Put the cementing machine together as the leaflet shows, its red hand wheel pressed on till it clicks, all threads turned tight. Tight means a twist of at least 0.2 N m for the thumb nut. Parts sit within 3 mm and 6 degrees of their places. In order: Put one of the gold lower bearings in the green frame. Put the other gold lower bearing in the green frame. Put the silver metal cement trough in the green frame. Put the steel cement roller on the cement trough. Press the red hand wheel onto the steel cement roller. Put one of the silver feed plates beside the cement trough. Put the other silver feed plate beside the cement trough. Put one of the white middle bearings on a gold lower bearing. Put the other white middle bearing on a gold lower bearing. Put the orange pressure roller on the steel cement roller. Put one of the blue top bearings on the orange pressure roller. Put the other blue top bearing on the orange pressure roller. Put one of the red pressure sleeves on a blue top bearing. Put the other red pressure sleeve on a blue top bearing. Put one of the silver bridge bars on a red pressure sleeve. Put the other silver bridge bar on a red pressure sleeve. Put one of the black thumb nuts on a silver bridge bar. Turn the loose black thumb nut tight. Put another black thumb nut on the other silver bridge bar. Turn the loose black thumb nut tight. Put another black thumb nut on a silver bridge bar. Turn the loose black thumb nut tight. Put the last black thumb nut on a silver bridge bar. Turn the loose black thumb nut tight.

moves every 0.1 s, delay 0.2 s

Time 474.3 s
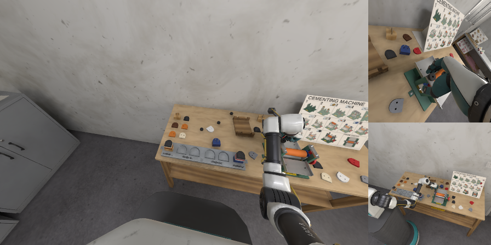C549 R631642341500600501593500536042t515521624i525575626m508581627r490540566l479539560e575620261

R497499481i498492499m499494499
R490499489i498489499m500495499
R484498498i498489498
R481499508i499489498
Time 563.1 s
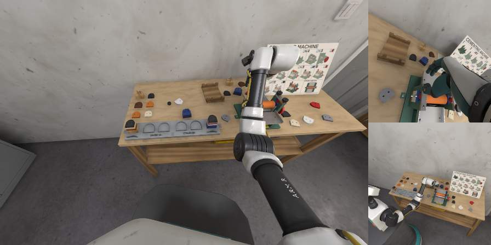C554 R578601379500600500515500599037t515521625i523572625m506573625r490540566l479540559e551594292

R471538508500480500500
R472539508500480500500
R479530505500485500500
R488515502501492500500
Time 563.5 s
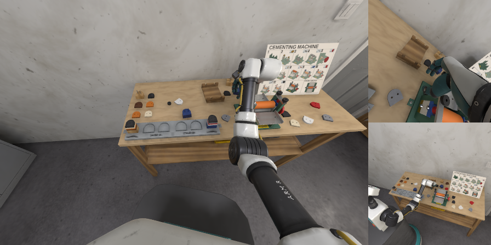C554 R567616383500600499487501599037t515521625i523572625m506573625r490540566l479540559e548597290

hold
hold
hold
hold
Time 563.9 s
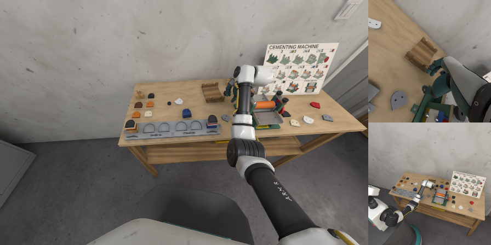C554 R564620383500600500480500598037t515521625i523572625m506573625r490540566l479540559e547598290

hold
hold
R500499500
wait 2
R499497499
hold
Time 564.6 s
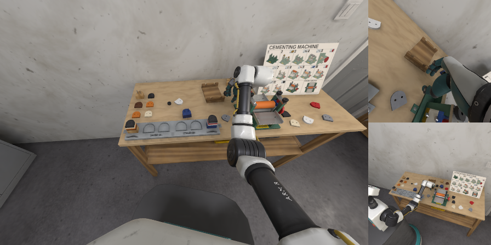C554 R564620384500600500480500598037t515521625i523572625m506573625r490540566l479540559e548598290

B500501502
B499510511
B498525528
B496539545
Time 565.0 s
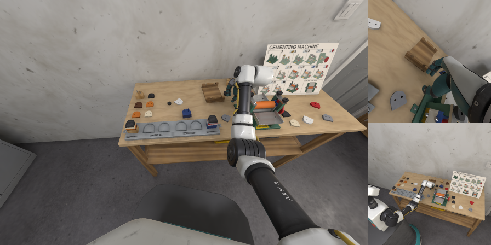C554 R564620384500600500480500598037t515521625i523572625m506573625r490540566l479540559e546598290

B494549557
B494552560
R501498498500500500500 B494550556
R504499497 B496539545
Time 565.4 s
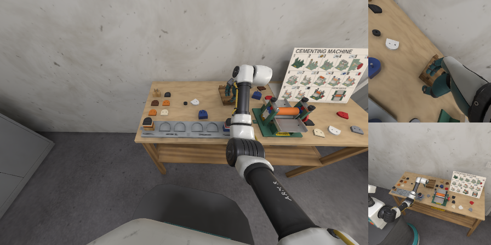C554 R563620384500600500480500598037t515521625i523572625m506573625r490540566l479540559e542598291

B497524529
hold
hold
hold
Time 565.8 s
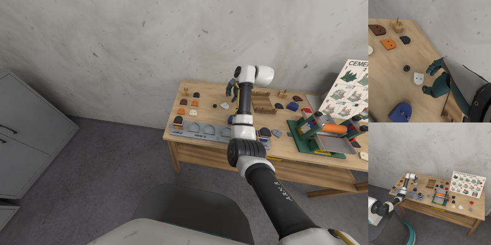C554 R566620383500600500480500598037t515521625i523572625m506573625r490540566l479540559e551598289

hold
hold
hold
hold
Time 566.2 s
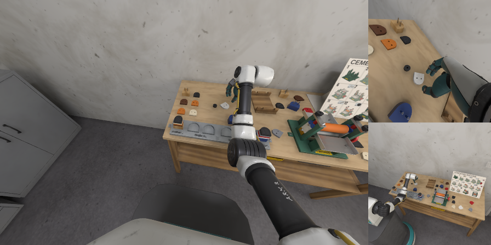C554 R564620384499600500480500598037t515521625i523572625m506573625r490540566l479540559e547598290

hold
R492502502500494500500t500498500i500502500m500502500
R482505505500487500500
R476506507500483500500
